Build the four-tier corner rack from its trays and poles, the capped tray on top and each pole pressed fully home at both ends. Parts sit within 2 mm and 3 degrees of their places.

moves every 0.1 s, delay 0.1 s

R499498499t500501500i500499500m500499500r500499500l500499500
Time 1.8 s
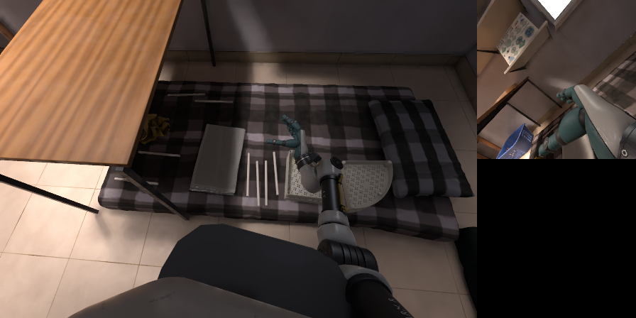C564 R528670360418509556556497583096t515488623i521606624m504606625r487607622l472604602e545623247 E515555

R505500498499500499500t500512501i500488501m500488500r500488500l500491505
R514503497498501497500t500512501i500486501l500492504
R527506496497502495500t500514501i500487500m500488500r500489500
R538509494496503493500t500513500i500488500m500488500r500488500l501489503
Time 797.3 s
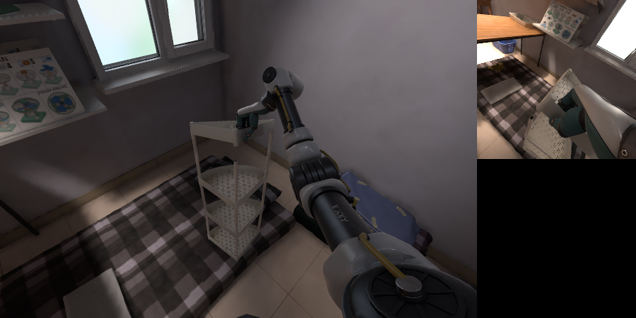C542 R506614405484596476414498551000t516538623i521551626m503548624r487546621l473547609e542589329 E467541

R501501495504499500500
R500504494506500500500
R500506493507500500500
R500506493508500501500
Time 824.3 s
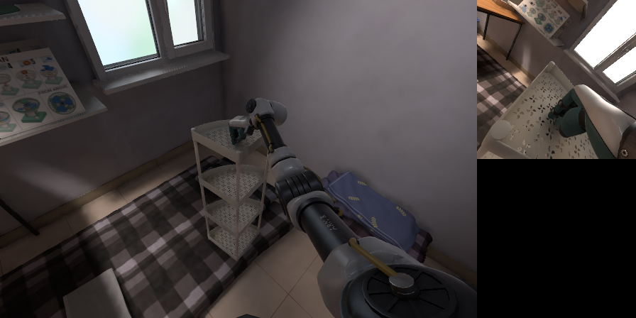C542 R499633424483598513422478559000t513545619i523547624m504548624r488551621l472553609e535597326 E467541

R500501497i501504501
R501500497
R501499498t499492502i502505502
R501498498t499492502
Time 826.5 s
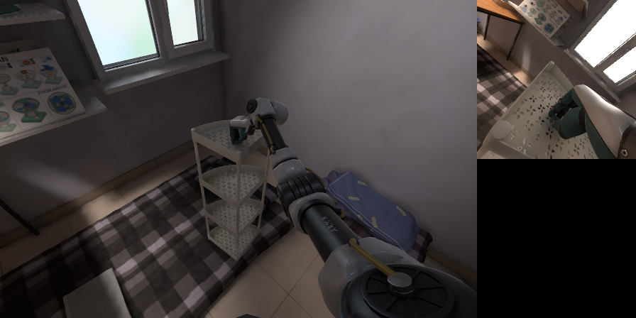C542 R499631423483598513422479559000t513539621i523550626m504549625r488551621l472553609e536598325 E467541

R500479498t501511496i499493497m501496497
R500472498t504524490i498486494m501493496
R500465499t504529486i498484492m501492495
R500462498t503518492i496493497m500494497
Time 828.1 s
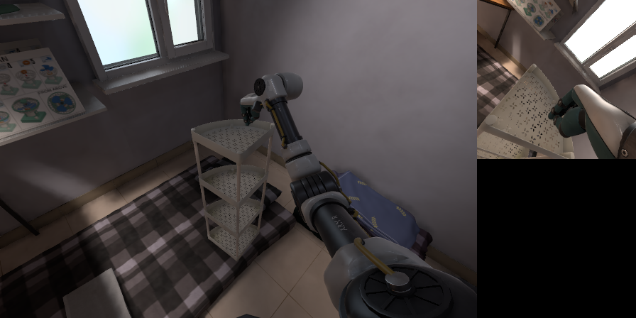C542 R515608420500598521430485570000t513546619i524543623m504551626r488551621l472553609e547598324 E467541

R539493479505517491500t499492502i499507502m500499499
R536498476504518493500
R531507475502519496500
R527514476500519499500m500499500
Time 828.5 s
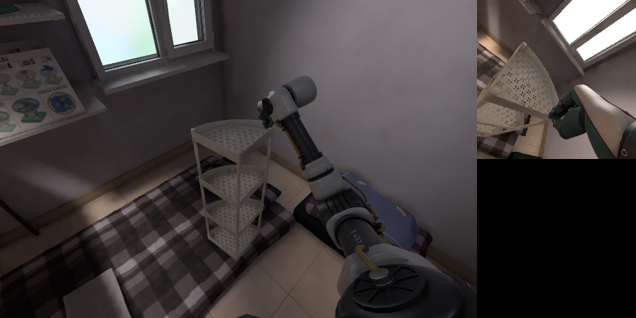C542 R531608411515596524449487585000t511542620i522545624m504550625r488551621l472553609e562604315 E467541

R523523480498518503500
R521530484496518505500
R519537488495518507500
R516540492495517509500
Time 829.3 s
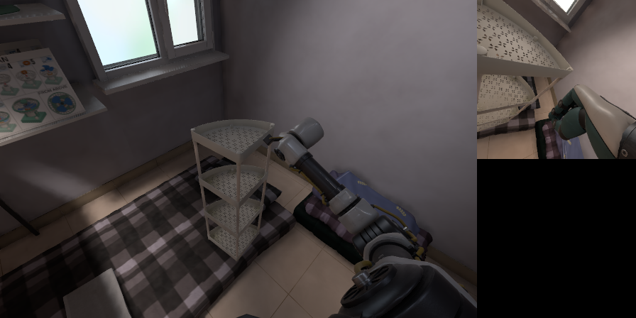C542 R545639402501600506496494600000t511539621i522546624m504550625r488551621l472553609e576609301 E467541

R511548498494514512500t502500501i500503501
R509549498495514513500
R505549497496513514500
R502549496497512514500
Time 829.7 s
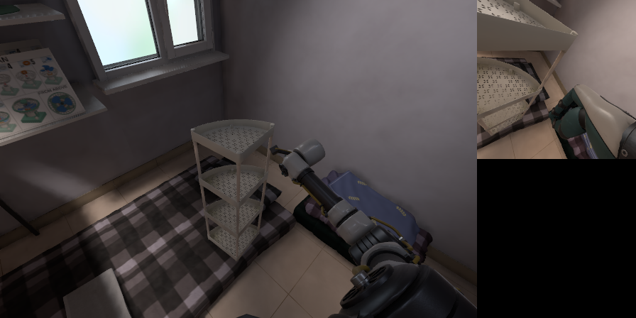C542 R548660401483598500516503599000t512539622i522546624m504550625r488551621l472553609e573613298 E467541

R497550497498512514500
R491551496499512515500
R483549496501511516500
R476545496502509516500
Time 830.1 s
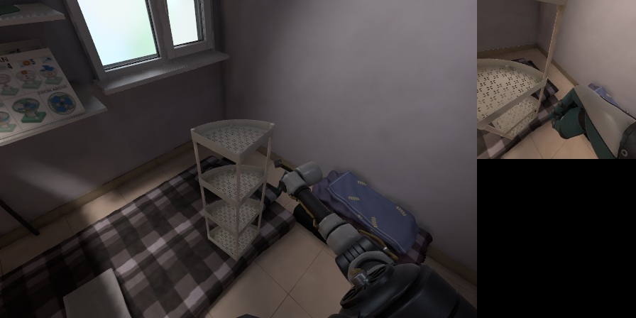C542 R544681400462592503531510595000t512539622i522546624m504550626r488551621l472553609e565620296 E467541

R467539497504507515500
R463531498505506513500t502500500
R465520501504504509500i500501500
R471511503503502506500
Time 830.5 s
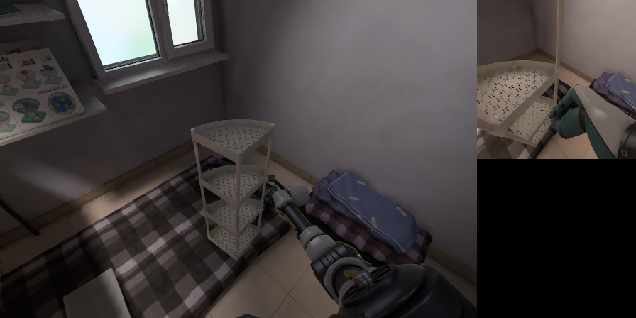C542 R530695401446583511537511592000t512539622i522546624m504550625r488551621l472553609e552624296 E467541

R477504506503501503500t502501500
R482501507
R484499509501500501500
R487498508
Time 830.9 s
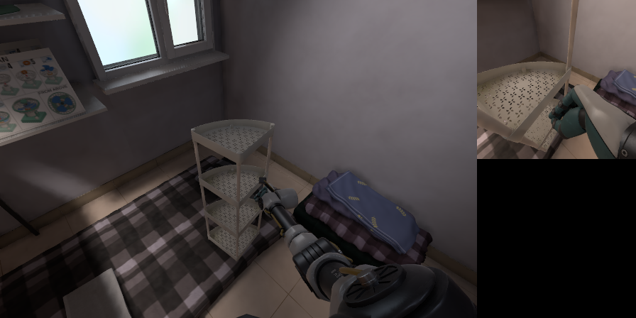C542 R522697404443581514537510592000t512539622i521545624m504550625r488551621l472553609e543623300 E467541

R491498504
hold
Rt501501500
Ri501503501
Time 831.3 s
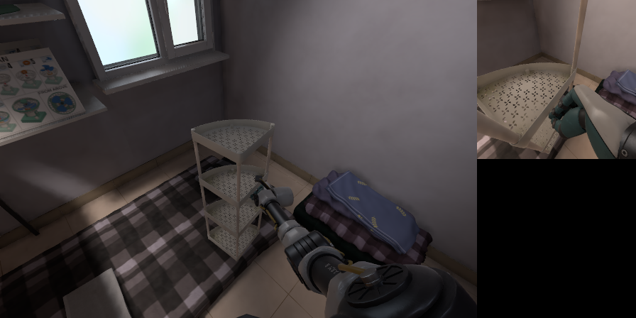C542 R520697405443581514537510592000t512539622i521545624m504550625r488551621l472553609e541622302 E467541

hold
R500498499
R499498500
R497497501i500502501
R496497501
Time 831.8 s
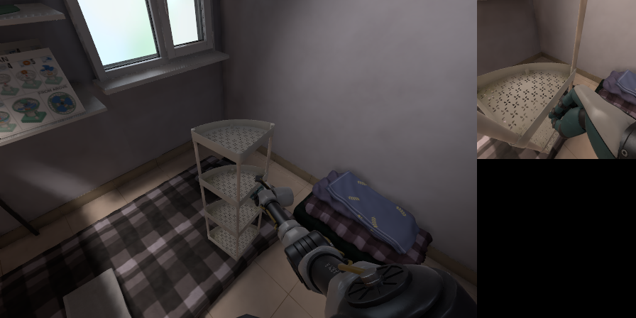C542 R520697406443581514537510592000t512539622i522546624m504550626r488551621l472553609e540622303 E467541

R496497501
R497498501t502500500
hold
R498498499t502501500
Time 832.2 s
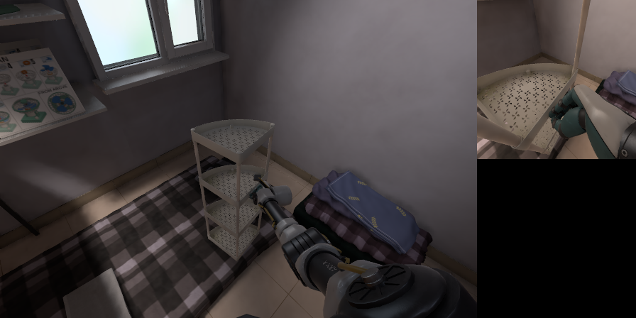C542 R518697407443581514537510592000t512540622i522548625m504550626r488551621l472553609e539621304 E467541

hold
R499497499
hold
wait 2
R503497496
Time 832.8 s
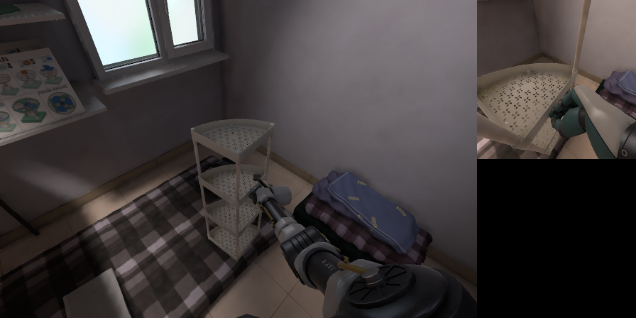C542 R518697407443581514537510592000t513540622i522548625m504550626r488551621l472553609e539621304 E467541

R508496492
R515492487
R519488484
R519486484
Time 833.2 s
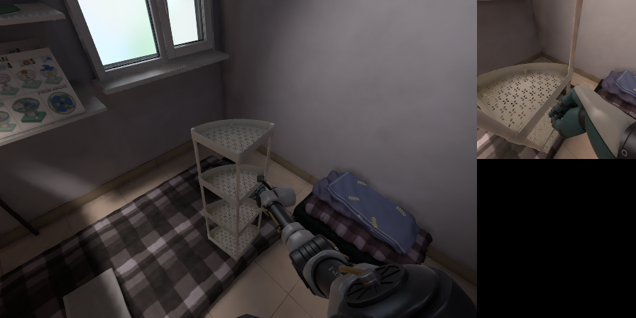C542 R523695403443581514537510592000t513540622i522548625m504550626r488551621l472553609e547624298 E467541

R516488485
R509492491
R503496496
hold
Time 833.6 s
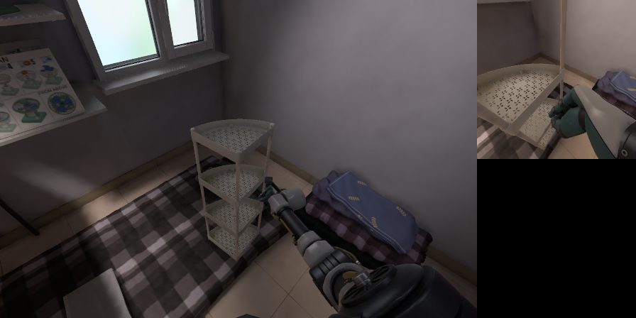C542 R528692399443581514537510592000t513540622i522548625m504550626r488551621l472553609e554626293 E467541

hold
hold
hold
R505496500498499497500
R511494501496497494500
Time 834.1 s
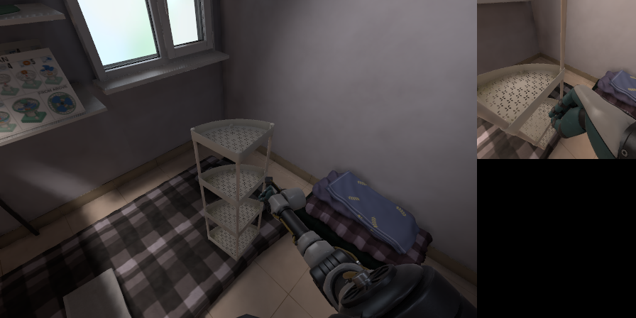C542 R528692399444582513537511592000t513540622i522548625m504550626r488551621l472553609e554625293 E467541

R518489503494494491500
R523484503493491488500
R526474505493489487500
R527466507494488486500
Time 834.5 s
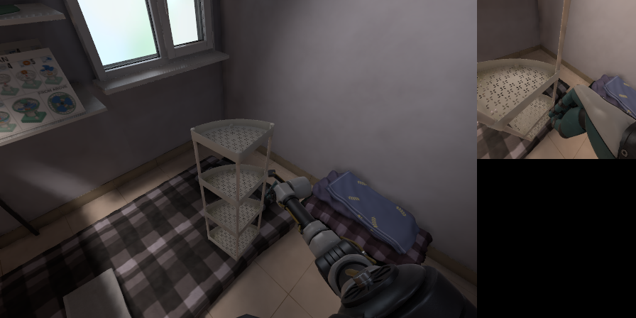C542 R538686400456590499528514595000t513540622i522548625m504550626r488551621l472553609e559621298 E467541

R526457510496486487500
R524451511498485488500
R519446512500485489500
R515444512502485490500
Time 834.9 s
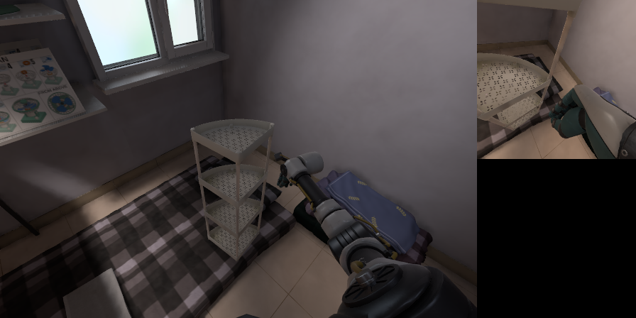C542 R548668404474596489511514598000t513540622i522548625m504550626r488551621l472553609e566612305 E467541

R511442512504485491500
R508442511505485491500
R503442511507485492500
R499442511509485493500
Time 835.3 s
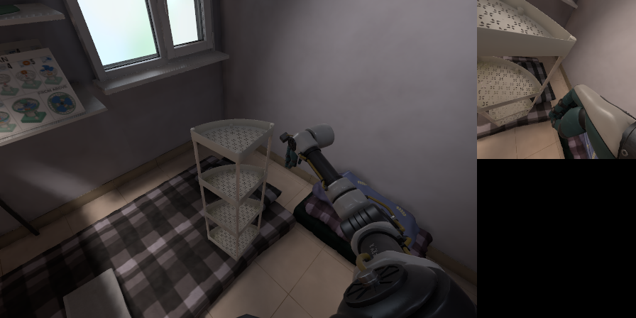C542 R553645410489599492491507599000t513540622i522548625m504550626r488551621l472553609e571604310 E467541

R495442511510485494500
R492443510511485495500
R488446510511485495500
R484449510512485496500
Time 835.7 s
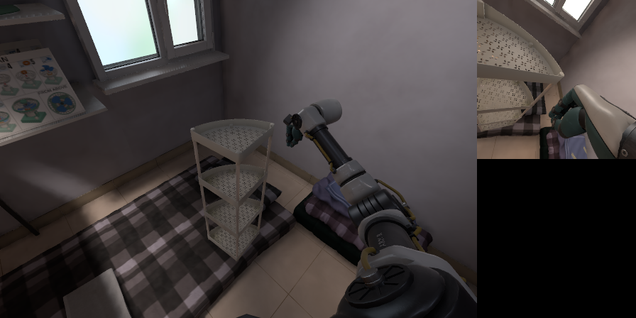C542 R550623415498600506470494595000t513540622i522548625m504550626r488551621l472553609e574597314 E467541

R477455510512484497500
R471462511511484499500
R461474512509483501500
R453486512507483502500
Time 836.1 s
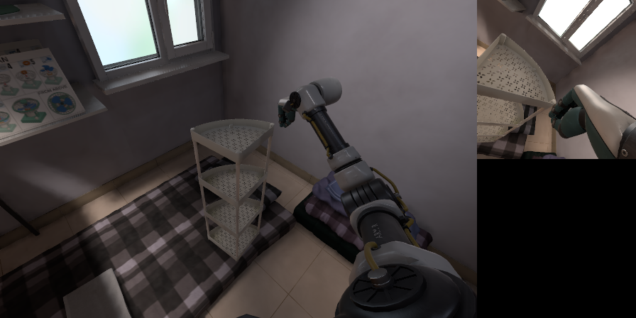C542 R539607421497598520449481584000t513540622i522548625m504550626r488551621l472553609e566595319 E467541

R447499509503484503500
R445507505500486503500
R445513501498486503500
R447514497497487503500
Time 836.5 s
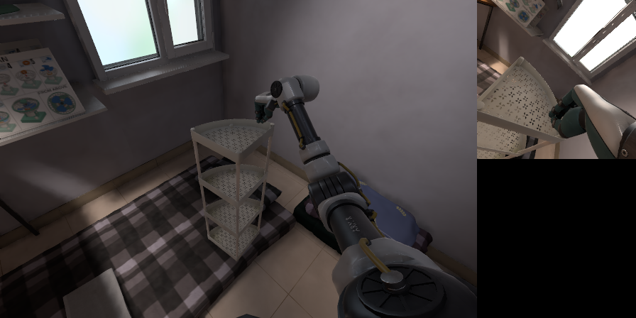C542 R516610424489597520432478570000t513540622i522548625m504550626r488551621l472553609e549596325 E467541

R454514494497489502500
R463515493497491501500
R476517494498494501500
R487518495499497501500
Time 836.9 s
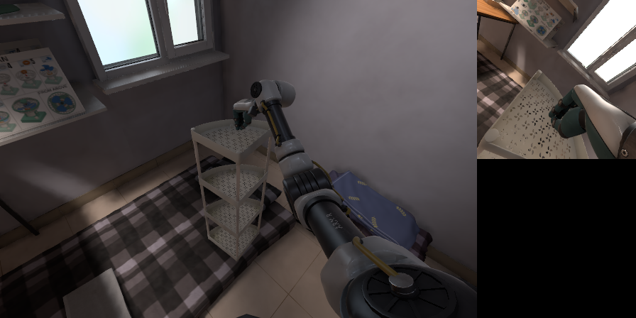C542 R501617423484598514424479562000t513540622i522548625m504550626r488551621l472553609e538596326 E467541

R494521496
R498521498
R499521499500500500500
R499518498
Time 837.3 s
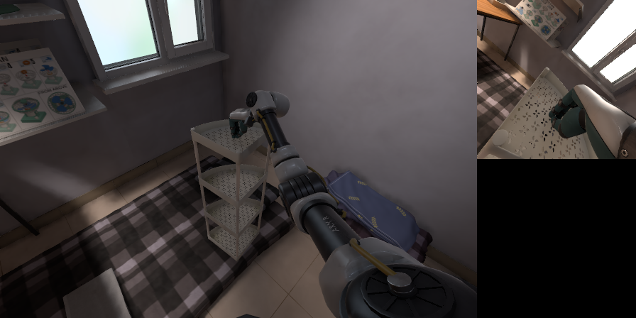C542 R499626422483598513424479561000t513540622i522548625m504550626r488551621l472553609e536598325 E467541

R499511498
hold
hold
R500497498
R500498498
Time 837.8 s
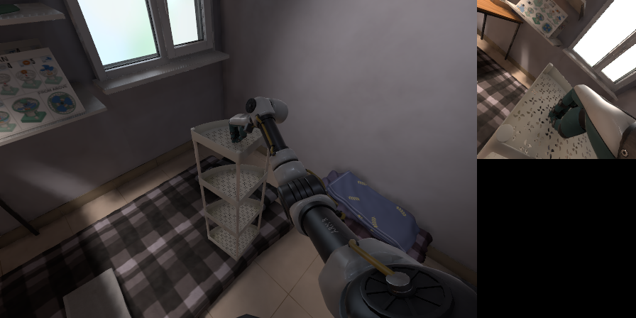C542 R499630422483598513424479561000t513540622i522548625m504550626r488551621l472553609e536599325 E467541

R500501498
R500504498
R500504498
R500503498
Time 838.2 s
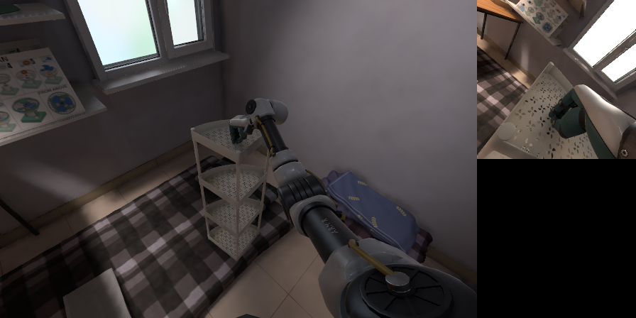C542 R499632422484598513424479561000t513540622i522548625m504550626r488551621l472553609e536599324 E467541

R499502498
R499501498
R500500499t502506499i499496499m501498499
R500501499t504519493i498489495m501494496
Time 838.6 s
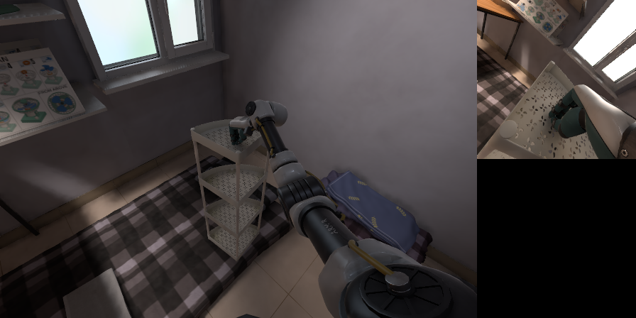C542 R499632422483598513424479561000t513541622i522548625m504550625r488551621l472553609e536599324 E467541

Rt505529486i498483492m501491495
Rt506528486i498483492
hold
Rt508525486i499484491
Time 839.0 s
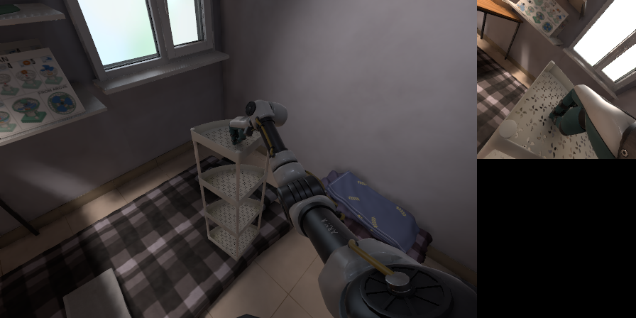C542 R499633423483598513424479561000t511546621i519546624m504550625r488551621l472553609e536599325 E467541

Rm501490494
R500500497
Rt507523487i498486492
R500500496
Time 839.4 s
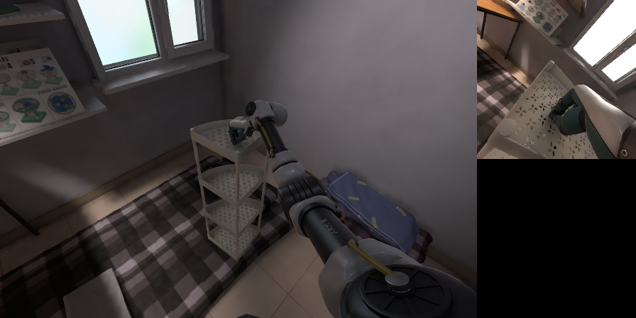C542 R499633422483598513424479561000t512547620i521546624m506552625r488551621l472553609e536600324 E467541

Rt505516492i498489495m498491496
Rt503508496i499494498m498494498
Rt502500500i500498500m499497499
Rt502492502i500502501m500499500
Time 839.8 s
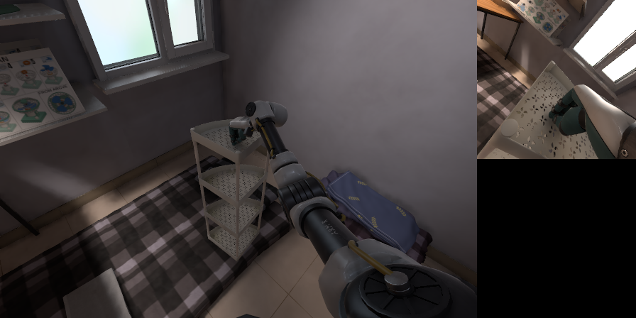C542 R499633422483598513424479561000t512545621i522548625m504551625r488551621l472553609e536600324 E467541

Rm500500501
Rt501495501m500500501
R501500498m500501500
R501500498t502510496i499494497m500497498
R501499498t504523489i498486493m501493496
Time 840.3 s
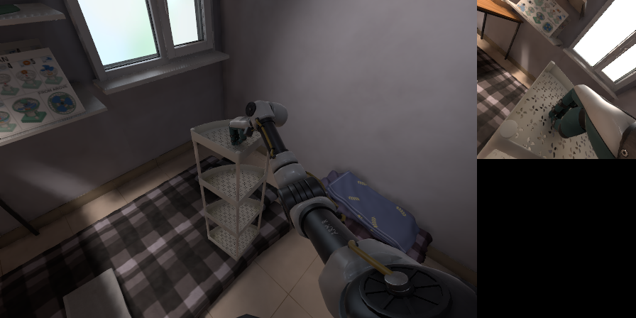C542 R499632422483598513424479561000t513541622i522549625m504550625r488551621l472553609e537600324 E467541

R500498498t505528485i498484491m501491495
R500497498t506525487i500483492
R500496498
R500494498t508524488i501483491m502491495
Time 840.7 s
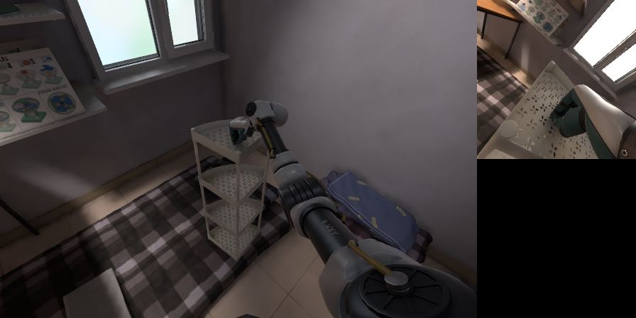C542 R499632422484598513424479561000t511546620i519548625m503550625r488551621l472553609e537600324 E467541

R500493498i500483491
R500492499
R500491499t506520489i500486493m501492495
R499492498t505512494i500491496m500494497
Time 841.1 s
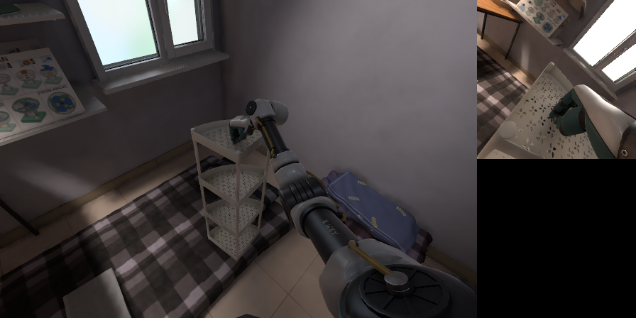C542 R499630422483598513424479561000t512546620i520547624m504551625r488551621l472553609e537599324 E467541

Rt504504498i501495499m500496499
Rt503496501i502500501m501499500
Rt501492502i500502501m501500500
R500497499t501493502i500502501m500501500r500501501
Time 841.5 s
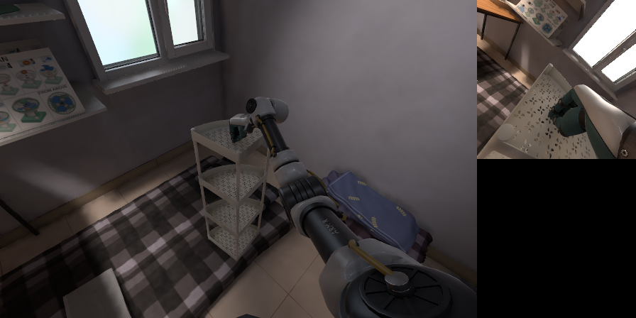C542 R499629422484598513424479561000t513543621i523548625m503550626r488551621l472553609e537599324 E467541

R500488499t500483504i502513503m499512503r499514504l497511502
R500478498t500463504i503536504m499532505r499533505l496532501
R500467498t501456500i503552499m500549500r499545501l499542496
R500462497t502467498i499539497m501537498r501539496l503535492
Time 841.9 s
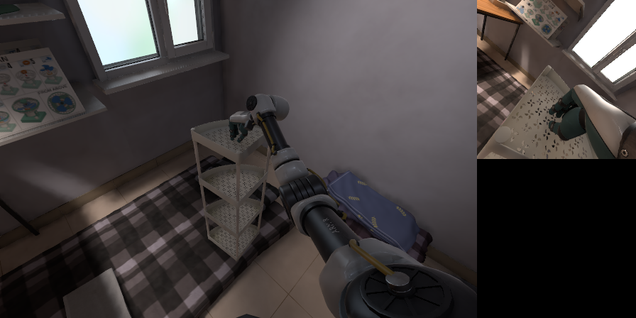C542 R499624422484598513424479561043t513514626i525572630m502574630r486575627l468576612e537598325 E467541

R500459495t501480497i497524495
R500461489i497512496m501509497r501510497l502508495
R500470477t500497499
R500480464i499503499
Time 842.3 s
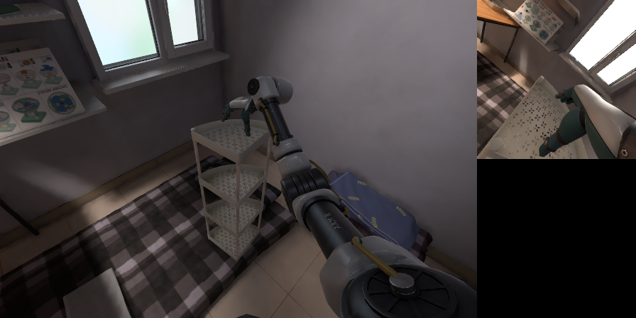C542 R499609419484598513424479561096t514487622i522603625m504604626r487606622l472601604e540597326 E467541

R501488456i499503499
R501491455t501500500
R501493455
R500493454
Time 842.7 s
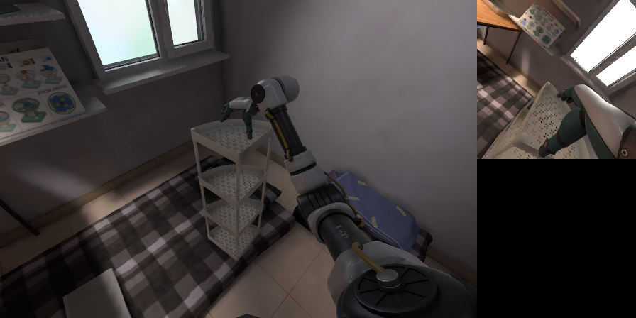C542 R499604402484598514424479561096t515487623i521605624m504606625r487607622l472601604e552605318 E467541

R500494454
R500494455
R500493455
R500493455
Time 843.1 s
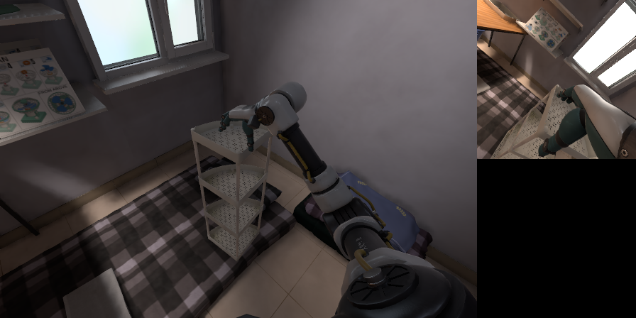C542 R499602384484598514424479561096t515488623i521606624m504606625r487607622l472601604e568605311 E467541

R500493455
R500494458
R499494465
R498496474
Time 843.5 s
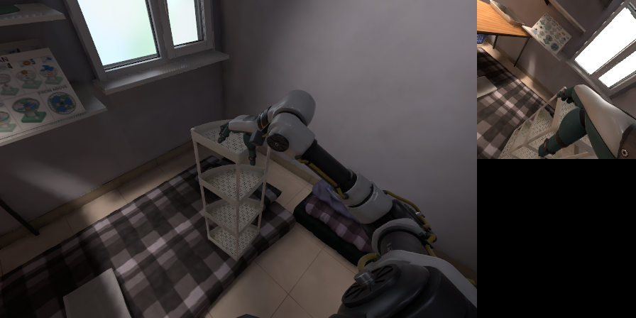C542 R500600367484598514424479561096t515488623i521606624m504606625r487607622l472601604e586594305 E467541

R498497485
hold
hold
R497499501
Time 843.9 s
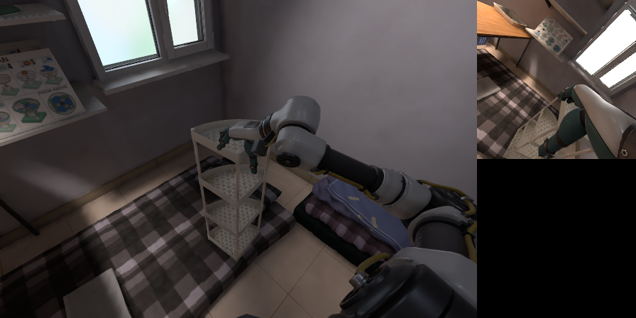C542 R500599362484598513424479561096t515488623i521606624m504606625r488607622l472601604e592586305 E467541

hold
hold
hold
hold
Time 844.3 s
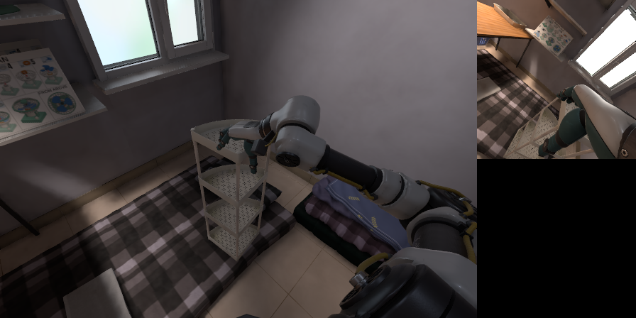C542 R500599362483598513424479561096t515488623i521606624m504606625r488607622l472601604e592587304 E467541

hold
hold
hold
hold
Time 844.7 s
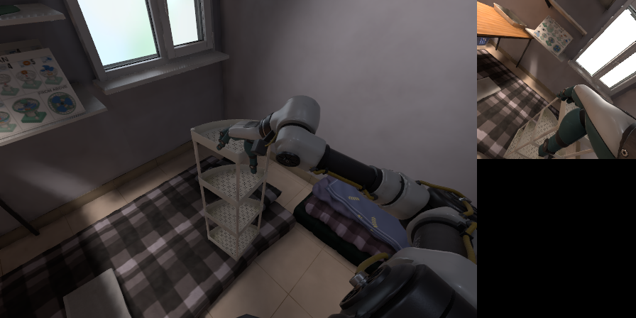C542 R500599362483598513424479561096t515488623i521606624m504606625r488607622l472602604e592587304 E467541

hold
hold
hold
hold
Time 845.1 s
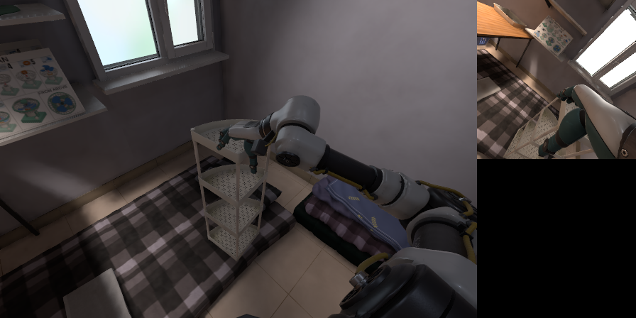C542 R500599362483598513424479561096t515488623i521606624m504606625r488607622l472602604e592587304 E467541

done
